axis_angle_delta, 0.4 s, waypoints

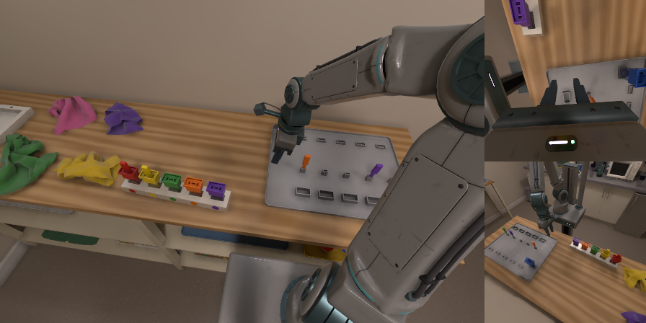R 443 123 1044, 0 16 -99, 100 -5 -1, 32. Base. Camera -2 161 1573, 60 9 -79, 15 -99 0

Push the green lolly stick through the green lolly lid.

position: 2.6 -15.0 -0.1; rotation: -0.41 -0.20 0.89 0.5
base: 0.0 0.0 0.0
